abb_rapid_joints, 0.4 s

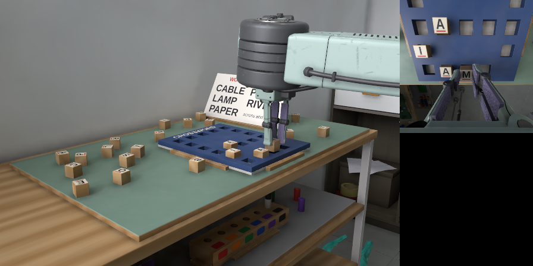R joints -53 94 87 92 -94 -93 117, 773 64 69, 0 0 -100, 40 -91 0, 25. Torso joints 610. Base. Camera -27 574 335, 89 -36 -27, -37 -93 -1
MoveAbsJ [-52.6,93.5,86.7,91.6,-93.6,-93.2,117.0], vmax, fine, tool0;
g_MoveTo 24.9;
Set_torso [609.7];
Set_base [0.0,0.0,0.0];

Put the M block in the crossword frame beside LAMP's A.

MoveAbsJ [-52.7,92.9,87.1,91.8,-93.0,-92.9,116.9], vmax, fine, tool0;
g_MoveTo 16.1;
